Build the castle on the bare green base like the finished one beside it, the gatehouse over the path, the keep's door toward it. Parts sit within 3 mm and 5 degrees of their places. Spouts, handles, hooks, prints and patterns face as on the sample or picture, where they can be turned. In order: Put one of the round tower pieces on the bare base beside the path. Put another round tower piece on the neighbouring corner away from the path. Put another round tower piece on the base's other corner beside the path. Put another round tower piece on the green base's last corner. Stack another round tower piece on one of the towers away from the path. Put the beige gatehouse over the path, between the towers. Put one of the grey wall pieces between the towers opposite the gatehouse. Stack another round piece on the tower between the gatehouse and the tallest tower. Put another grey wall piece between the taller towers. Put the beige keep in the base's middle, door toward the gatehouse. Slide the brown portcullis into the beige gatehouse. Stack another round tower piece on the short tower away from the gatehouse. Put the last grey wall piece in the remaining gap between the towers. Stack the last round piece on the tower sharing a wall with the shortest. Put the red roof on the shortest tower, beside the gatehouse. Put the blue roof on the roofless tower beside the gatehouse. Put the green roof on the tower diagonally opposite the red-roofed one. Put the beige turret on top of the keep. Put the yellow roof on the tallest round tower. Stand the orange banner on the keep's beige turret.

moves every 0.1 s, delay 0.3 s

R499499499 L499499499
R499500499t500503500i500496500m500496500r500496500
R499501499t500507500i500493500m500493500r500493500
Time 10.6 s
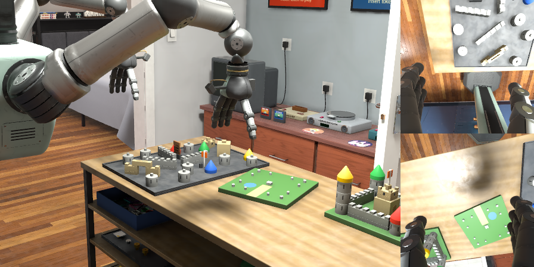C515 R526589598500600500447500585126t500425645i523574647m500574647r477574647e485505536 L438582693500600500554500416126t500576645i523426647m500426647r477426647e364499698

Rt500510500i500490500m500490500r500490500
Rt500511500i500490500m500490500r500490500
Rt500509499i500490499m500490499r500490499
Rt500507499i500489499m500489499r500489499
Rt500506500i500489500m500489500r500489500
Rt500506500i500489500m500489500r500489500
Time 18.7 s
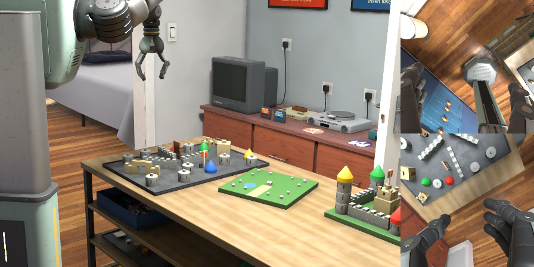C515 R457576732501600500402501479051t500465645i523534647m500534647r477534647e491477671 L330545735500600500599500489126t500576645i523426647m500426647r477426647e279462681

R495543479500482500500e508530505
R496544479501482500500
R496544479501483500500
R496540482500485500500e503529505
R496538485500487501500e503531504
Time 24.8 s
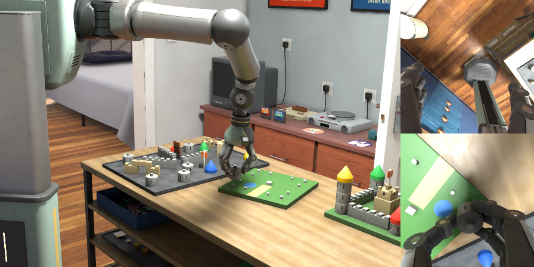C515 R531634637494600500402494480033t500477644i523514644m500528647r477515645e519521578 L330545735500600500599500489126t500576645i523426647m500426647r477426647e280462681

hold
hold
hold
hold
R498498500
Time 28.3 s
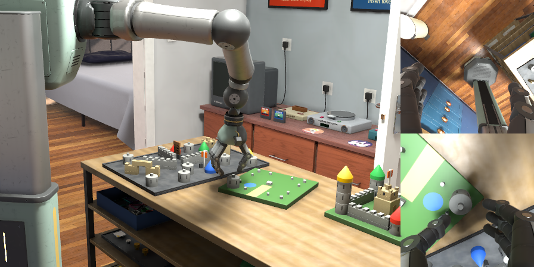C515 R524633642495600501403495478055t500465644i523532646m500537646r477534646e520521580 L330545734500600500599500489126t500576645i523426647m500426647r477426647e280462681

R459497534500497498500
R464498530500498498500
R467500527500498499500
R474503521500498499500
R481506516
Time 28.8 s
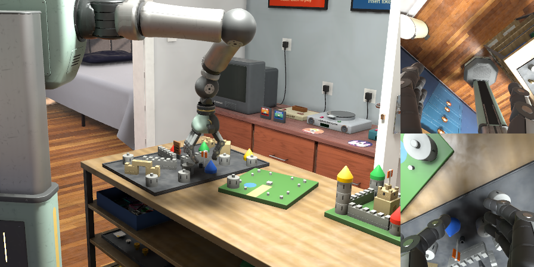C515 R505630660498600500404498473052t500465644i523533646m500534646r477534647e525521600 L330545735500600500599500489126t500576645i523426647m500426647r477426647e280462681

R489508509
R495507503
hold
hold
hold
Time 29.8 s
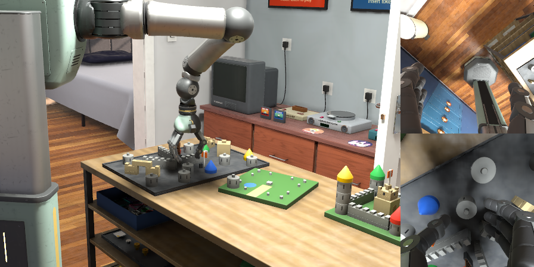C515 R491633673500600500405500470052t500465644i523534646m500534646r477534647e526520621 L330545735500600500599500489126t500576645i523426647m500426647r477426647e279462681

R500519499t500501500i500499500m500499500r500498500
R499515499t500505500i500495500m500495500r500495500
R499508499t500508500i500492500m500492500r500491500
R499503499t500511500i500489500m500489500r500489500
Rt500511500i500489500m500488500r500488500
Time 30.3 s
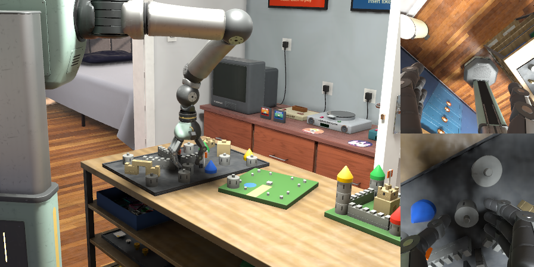C515 R492640673500600500405500470052t500465644i523534646m500534646r477534647e525522625 L330545735500600500599500489126t500576645i523426647m500426647r477426647e279462681

Rt500511500i500489500m500489500r500488500
Rt500498500i500489500m500501500r500489500
Rt500505498i500500499m500496498r500499499
Rt500515494i500498498m500490496r500497497
Rt500525491i500495497m500485496r500494496
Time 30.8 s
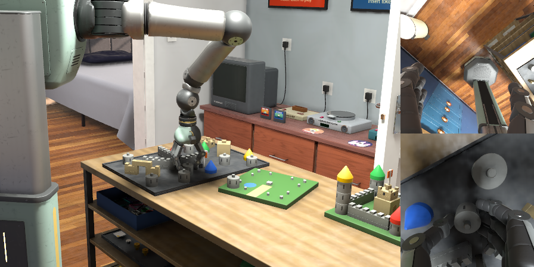C515 R492643673500600500405500470035t500473645i523521646m500526647r477520647e525523626 L330545735500600500599500489126t500576645i523426647m500426647r477426647e279462681

Rt500525490i500493497m500483495r500492496
R499498499i500493498m500479495r500491497
R499493499t500522491m500478494r500490497
R500487500
R504479500m500477493
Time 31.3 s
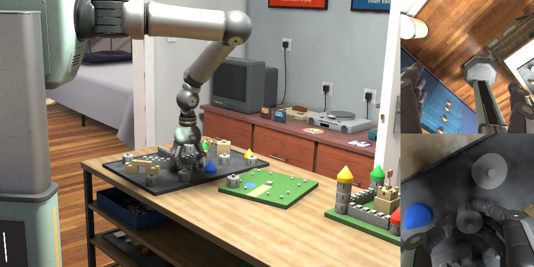C515 R492643673500600500405500470033t500477644i523515645m500528647r477516645e525523626 L330545735500600500599500489126t500576645i523426647m500426647r477426647e279462681

R511474499
R524475498
R536480499500500501500
R547487500
R554493499499501501500
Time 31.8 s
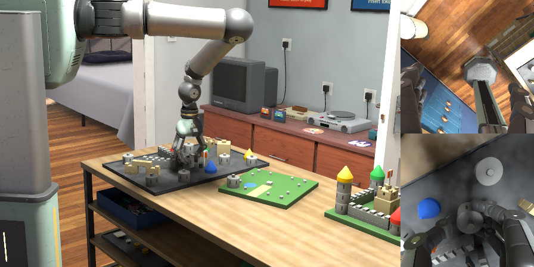C515 R494635673500600500405500470033t500478644i523514644m500528647r477516645e526521620 L330545735500600500599500489126t500576645i523426647m500426647r477426647e279462681

R555498499499501501500
R554500500
R555501499500501500500
R554502499500501501500
R550504499
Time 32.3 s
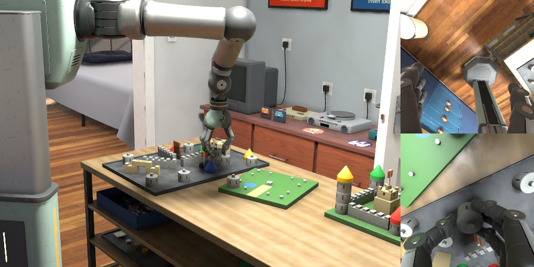C515 R519629672497600500404497471033t500478644i523514644m500528647r477516645e526520609 L330545734500600500599500489126t500576645i523426647m500426647r477426647e279462681

R543507499499501500500
R532511499
R522513499
R512512499
R503508499
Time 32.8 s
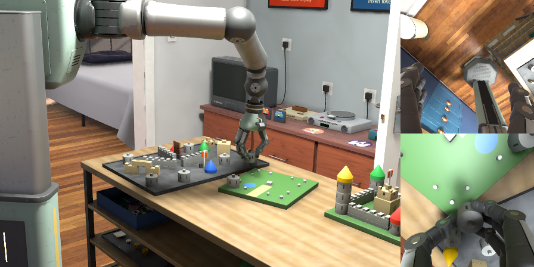C515 R545631672495600499404495472033t500478644i523514644m500528647r477516645e526520614 L330545735500600500599500489126t500576645i523426647m500426647r477426647e279462681

R499504499
hold
hold
hold
R499500500500499501500
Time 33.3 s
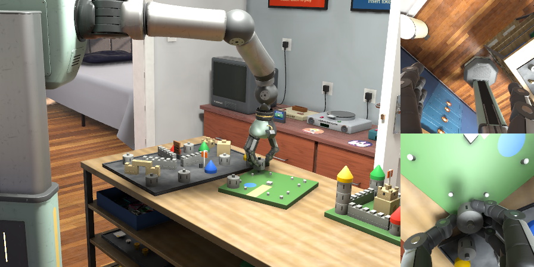C515 R554637672495600499404495473033t500478644i523514644m500528647r477516645e526522620 L330545735500600500599500489126t500576645i523426647m500426647r477426647e279462681

R499501501 L499500499
R499502500500499501500
R499504499
R499506499
R499506499
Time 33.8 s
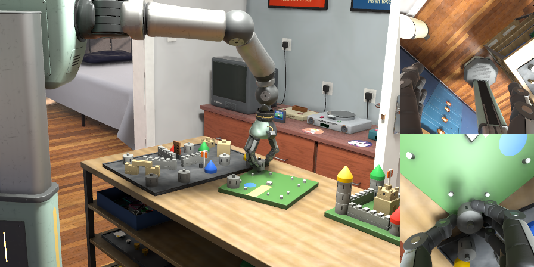C515 R554638672494600499404494472033t500478644i523514644m500528647r477516645e526522621 L330546735500600500599500489126t500576645i523426647m500426647r477426647e279462681

R499506499
R499506499t500521492m500476492
hold
hold
R499501499t500516495i500496499m500482495r500493498
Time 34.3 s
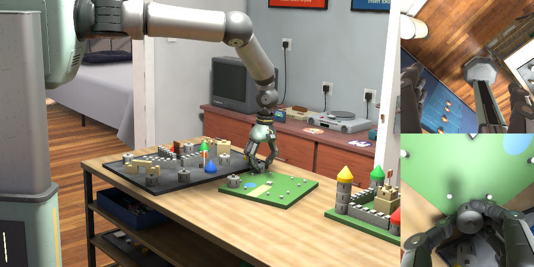C515 R554641672494600499404494472033t500478644i523514644m500528647r477516645e526523623 L330545735500600500599500489126t500576645i523426647m500426647r477426647e279462681

R499500499t500505499i500499500m500494499r500498500
R499500499t500499500i500501500m500501500r500501500
R499499499
Rt500499500i500501500r500501500
R499497499i500501500m500501500r500501500
R499493499t500497500i500504500m500502500r500503500
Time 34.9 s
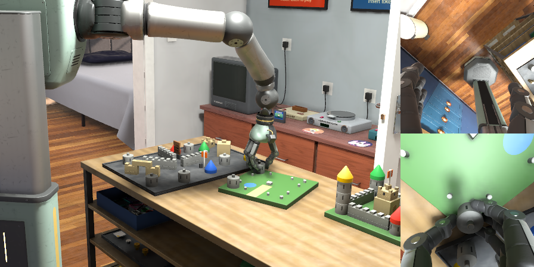C515 R554641672494600499404494472036t500476644i523515645m500530647r477517646e526523623 L330546735500600500599500489126t500576645i523426647m500426647r477426647e279462681

R498488499t500492500i500512501m500506500r500510500
R495480498t500487500i500518501m500508499r500517500
R491475497t500490500m500505499r500514500
R481476494t500495501i500509501
R469480490500500499500m500499500
R459485488m500498501r500501501
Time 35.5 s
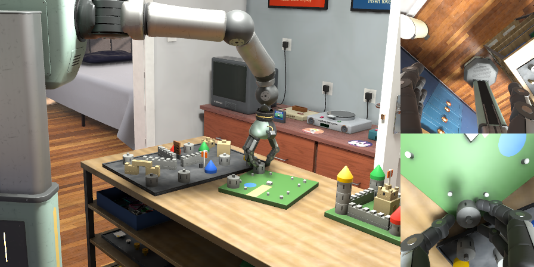C515 R554638672494600499404494472044t500472644i523522645m500534647r477523646e526522619 L330546735500600500599500489126t500576645i523426647m500426647r477426647e279462681

R452490486500500499500m500497500e499500473
R450496485501500499500e497503477
R448499484501499499500e497503480
R449500486e497503487
R449501485
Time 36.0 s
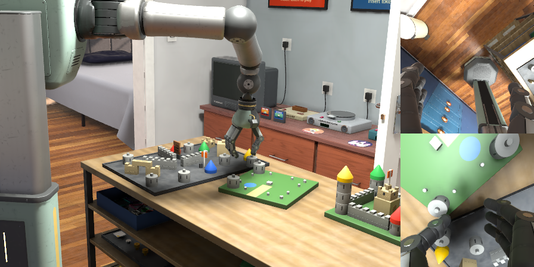C515 R536627667496600499404496472054t500464645i523534646m500536647r477535647e526519605 L330546735500600500599500489126t500576645i523426647m500426647r477426647e279462681

R450501485500500499500
R450501484
R454502487501499499500
R461504488
R470507490
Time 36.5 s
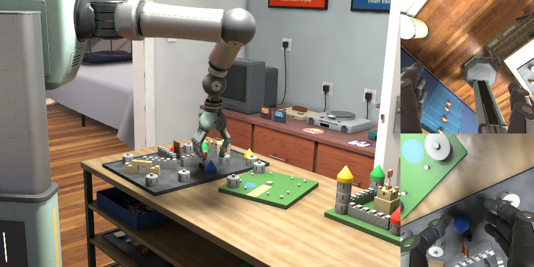C515 R509628660498600500404498471052t500465645i523534646m500534646r477534647e525521597 L330546735500600500599500489126t500576645i523426647m500426647r477426647e280462681

R478510493
R487509496
R494507498500500500500
hold
R499501499
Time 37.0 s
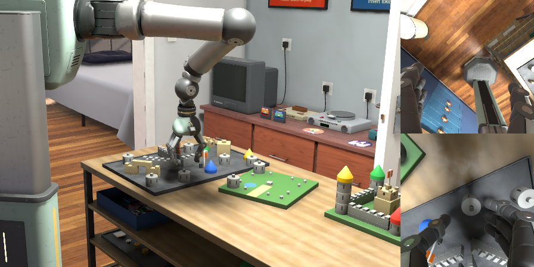C515 R490631655500600500405500470052t500465645i523534646m500534646r477534647e525521602 L330546735500600500599500489126t500576645i523426647m500426647r477426647e280462681

hold
hold
R500504499
R500511499
R500517499
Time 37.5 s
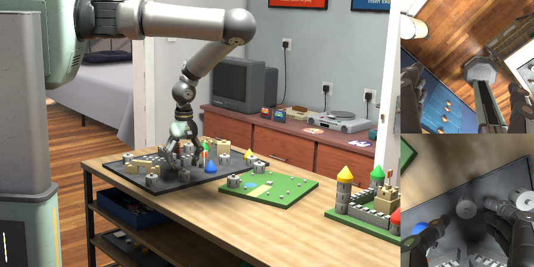C515 R488633654500600500405500470052t500465645i523534646m500534646r477534647e526521604 L330545735500600500599500489126t500576645i523426647m500426647r477426647e280462681

R500518499t500502500i500499500m500498500r500498500
R499514499t500506500i500495500m500495500r500494500
R499509499t500509500i500492500m500492500r500491500
R499503499t500511500i500489500m500489500r500489500
Rt500512500i500488500m500488500r500488500
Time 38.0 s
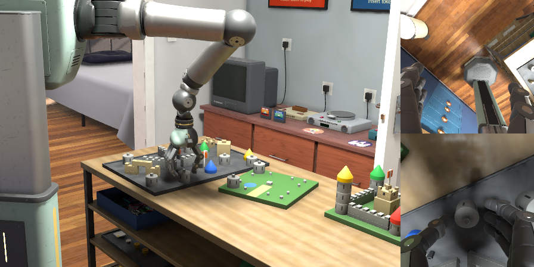C515 R489641654500600500405500470051t500465645i523534646m500534647r477534647e526522608 L330546735500600500599500489126t500576645i523426647m500426647r477426647e280462681

Rt500513499i500488500m500492500r500488499
Rt500500499i500488500m500501499r500489499
Rt500510497i500499499m500492498r500497499
Rt500518492i500497497m500485495r500495497
Rt500527488i500494496m500481495r500493496
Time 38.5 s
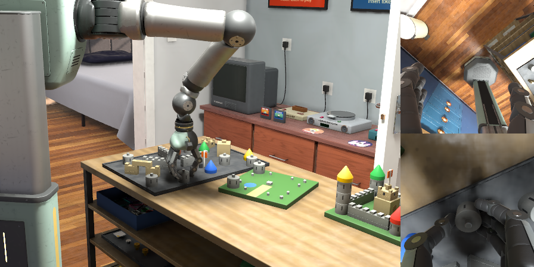C515 R489642654500600500405500470035t500475646i523519647m500528648r477518647e526522610 L330545735500600500599500489126t500576645i523426647m500426647r477426647e280462681

Rt500525489
Rt500524490i500492498m500478494r500492497
R499494499
R500488499t500523491m500477493
R503481498500501500500
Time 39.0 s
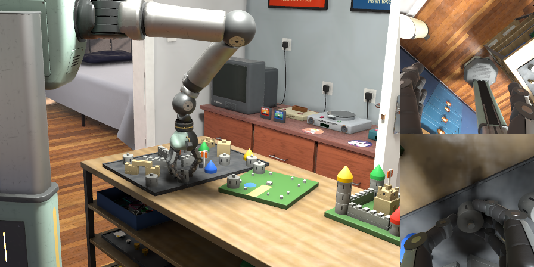C515 R489642654500600500405500470033t500478644i523516645m500529647r477515645e526522610 L330546735500600500599500489126t500576645i523426647m500426647r477426647e280462681

R508476494500503500500
R518476488500508500500
R528479483500513500500e494490461
R536484479500516501500e491489458
R542490476500518501500e488491458
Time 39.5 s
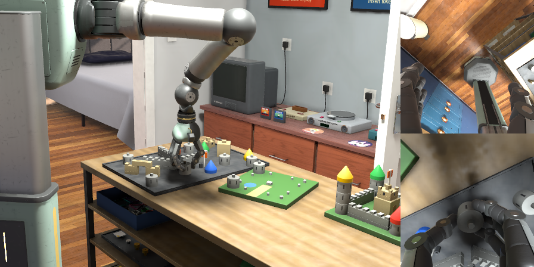C515 R491634653499600500404499473033t500478644i523516645m500529647r477515645e526521602 L330546735500600500599500489126t500576645i523426647m500426647r477426647e280462681

R543494476500518501500e489495465
R543496475500518501500e489497471
R542498476500518500500e490498478
R543498476500518500500e491499482
R542498476500518500500e492500485
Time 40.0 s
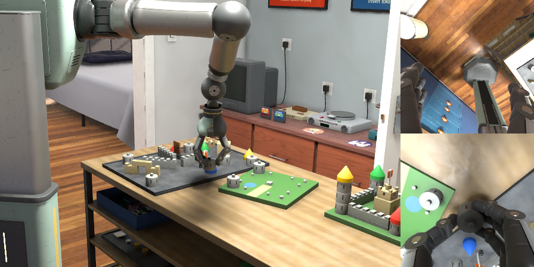C515 R512628641497600501400497505033t500478644i523515645m500529647r477515645e519516580 L330545734500600500599500489126t500576645i523426647m500426647r477426647e280462681

R544497475500518500500
R544497475500518500500
R542498475501518501500
R542500475501518501500e499504499
R542503475500518500500
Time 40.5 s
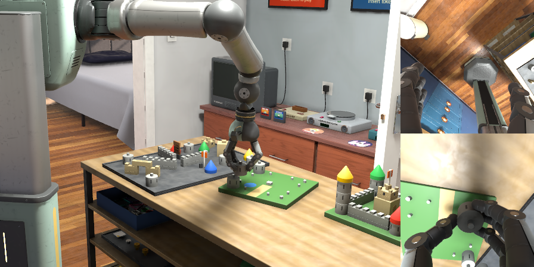C515 R536627627496600502408496538033t500478644i523515645m500529647r477515645e514515569 L330546735500600500599500489126t500576645i523426647m500426647r477426647e280463681

R537507478500516500500
R531511482500514500500
R523515487500510499500
R514517491500506499500i500494497m500476492
R506513495
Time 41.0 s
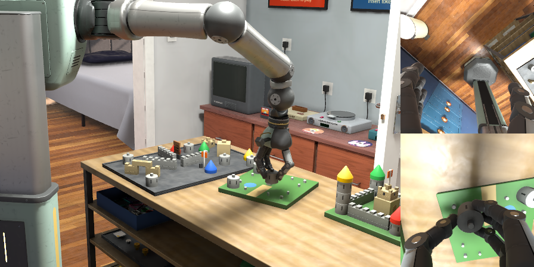C515 R556629616495600504423494563033t500478644i523515645m500529647r477515645e515516570 L330545735500600500599500489126t500576645i523426647m500426647r477426647e280462681

R501508498
R499504499
hold
hold
hold
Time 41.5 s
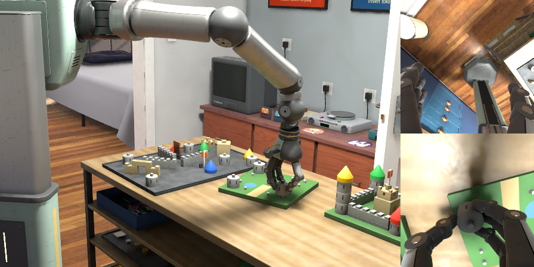C515 R564637612496600504430494571033t500478644i523516645m500529647r477515645e517519575 L330546735500600500599500489126t500576645i523426647m500426647r477426647e280462681

R498499500501501500500
R498500500501502500500
R498501500
R499501500501501500500
R499502500t500522491i500495499
R499504499e501504502
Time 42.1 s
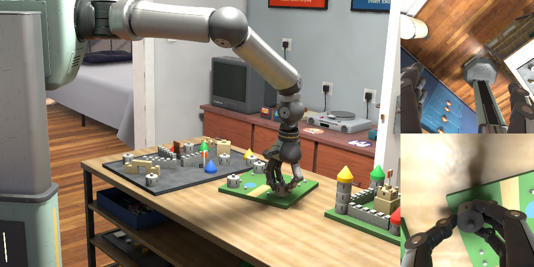C515 R563637612496600505431494572033t500478644i523516645m500529647r477515645e517519574 L330545735500600500599500489126t500576645i523426647m500426647r477426647e280462681

R499506499e501505503
R499506499e502506503
R499507499
R499506500
hold
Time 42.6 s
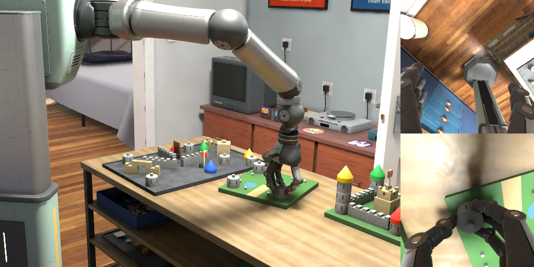C515 R563640612496600506432493573033t500478644i523516645m500529647r477515645e517521575 L330545735500600500599500489126t500576645i523426647m500426647r477426647e280462681

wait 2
R499501500t500512496i500497499m500487497r500496499
R499500500t500499500i500499500m500499500r500499500
R499499500i500501500m500501500r500501500
hold
R499498499t500500499i500502500m500501500r500501500
R499497499t500499500i500502500m500501500r500502500
